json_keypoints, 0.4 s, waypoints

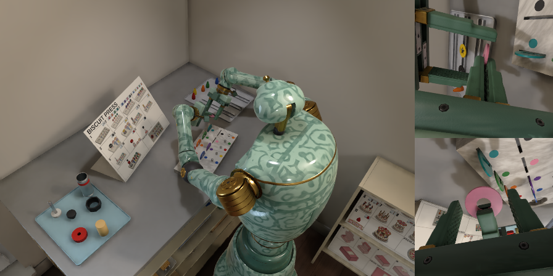R 515 -205 116, 7 57 -82, -99 12 0, 60. L 517 -187 121, -9 -81 -58, 7 57 -82, 3. Base. Camera -201 756 1215, 42 -54 -73, -78 -62 2
{"right": {"points": [506.4, -273.5, 213.9, 554.4, -209.8, 115.6, 474.7, -200.5, 115.5]}, "left": {"points": [528.0, -89.8, 190.3, 518.2, -180.9, 112.1, 516.7, -193.8, 130.5]}, "base": [0.0, 0.0, 0.000]}

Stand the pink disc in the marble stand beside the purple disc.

{"right": {"points": [506.0, -284.0, 224.1, 554.9, -221.1, 125.8, 475.5, -210.4, 125.8]}, "left": {"points": [527.6, -80.2, 199.2, 518.0, -170.8, 120.5, 516.0, -182.5, 136.7]}, "base": [0.0, 0.1, 0.000]}
